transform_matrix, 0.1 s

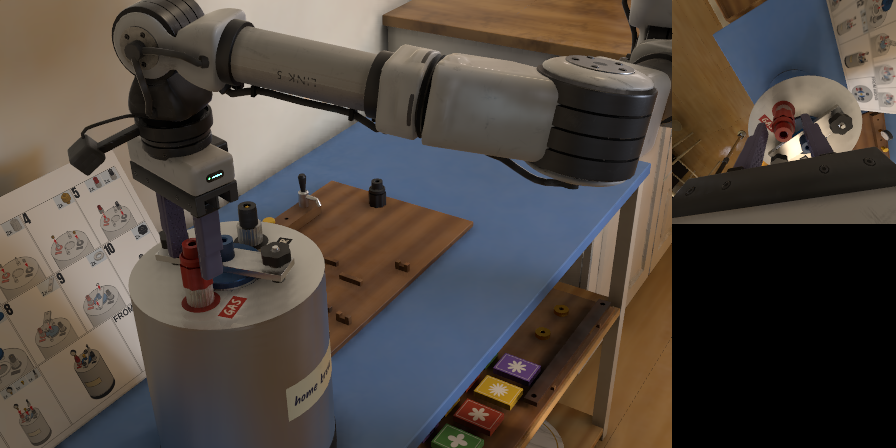R 654 392 317, 0 0 -100, 91 -41 0, 47. Base. Camera 215 1001 776, 36 -78 -51, -92 -39 -5
matrix: 0.410 0.912 0.002 0.654 0.912 -0.410 0.002 0.392 0.003 0.001 -1.000 0.317; gripper: 0.047
base: 0.000 0.000 0.000

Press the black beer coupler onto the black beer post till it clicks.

matrix: 0.410 0.912 0.001 0.655 0.912 -0.410 0.004 0.376 0.004 0.000 -1.000 0.351
